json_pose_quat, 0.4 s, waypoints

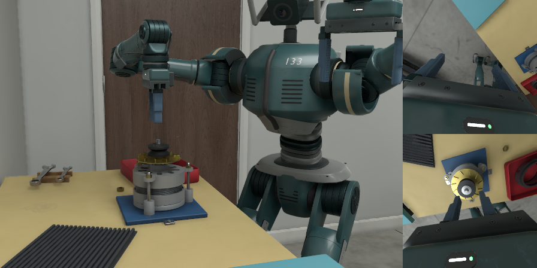R 417 -166 239, 1 0 -100, -57 -83 0, 42. L 455 353 356, 0 0 -100, 0 -100 0, 110. Base. Camera 1206 612 381, -77 -61 -17, -62 78 1
{"right": {"position": [0.417, -0.166, 0.239], "rotation": [0.002, -0.955, 0.296, -0.003], "gripper": 0.042}, "left": {"position": [0.455, 0.353, 0.356], "rotation": [0.000, 1.000, 0.001, 0.000], "gripper": 0.110}, "base": [0.000, 0.000, 0.000]}

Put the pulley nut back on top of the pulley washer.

{"right": {"position": [0.404, -0.232, 0.202], "rotation": [0.003, -0.999, 0.053, -0.005]}, "left": {"position": [0.455, 0.352, 0.356]}}
